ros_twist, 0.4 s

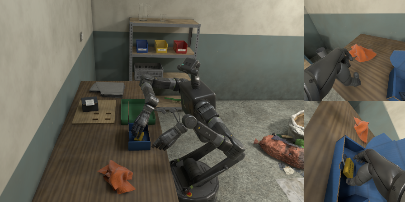R 501 193 57, 22 -14 -97, 54 84 0, 72, tips 15 4 124, 21 93 128, 4 90 126, -13 91 122, -28 93 108. L 469 458 154, 44 -36 -82, -75 -66 -11, 27, tips 16 -18 107, 16 -76 107, 6 -44 74, -10 -40 66, -21 -39 60. Base. Camera 781 1482 967, -23 -86 -46, -97 24 4

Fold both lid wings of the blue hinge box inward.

right_twist: {linear: {x: -0.044, y: 0.005, z: 0.159}, angular: {x: 0.00, y: 0.00, z: 0.00}}
right_gripper: {position: 0.085}
right_thumb: {thumb_x: 0.000, thumb_y: -0.015, thumb_z: 0.000}
right_index: {index_x: 0.000, index_y: 0.015, index_z: -0.005}
right_middle: {middle_x: 0.000, middle_y: 0.013, middle_z: 0.000}
right_ring: {ring_x: 0.000, ring_y: 0.007, ring_z: 0.000}
right_little: {little_x: 0.000, little_y: 0.007, little_z: -0.004}
left_twist: {linear: {x: 0.000, y: 0.000, z: 0.000}, angular: {x: 0.00, y: 0.00, z: 0.00}}
left_gripper: {position: 0.027}
left_thumb: {thumb_x: 0.000, thumb_y: 0.000, thumb_z: 0.000}
left_index: {index_x: 0.000, index_y: 0.000, index_z: 0.000}
left_middle: {middle_x: 0.000, middle_y: 0.000, middle_z: 0.000}
left_ring: {ring_x: 0.000, ring_y: 0.000, ring_z: 0.000}
left_little: {little_x: 0.000, little_y: 0.000, little_z: 0.000}
cmd_vel: {linear: {x: 0.000, y: 0.000}, angular: {z: 0.000}}
